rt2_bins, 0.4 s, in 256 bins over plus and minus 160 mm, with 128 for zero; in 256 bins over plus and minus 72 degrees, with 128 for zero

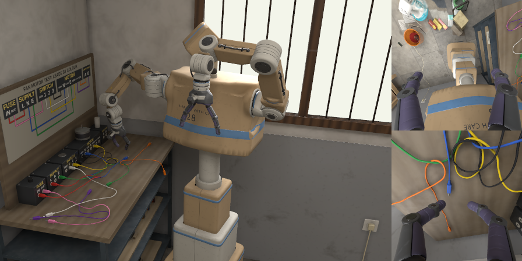R -83 -569 78, -29 -5 -96, -3 -100 6, 41, tips 0 -29 146, 0 28 147. L 275 69 452, 0 0 -100, 0 -100 0, 126, tips 0 75 146, 0 -74 147. Base. Camera 1458 623 981, -83 -40 -38, -45 89 3

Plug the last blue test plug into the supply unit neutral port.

0 128 142 119 133 128 124 173 128 128 128 128 128 128 128 128 128 128 128 128 0 128 128 128 128 128 128 128 128 128
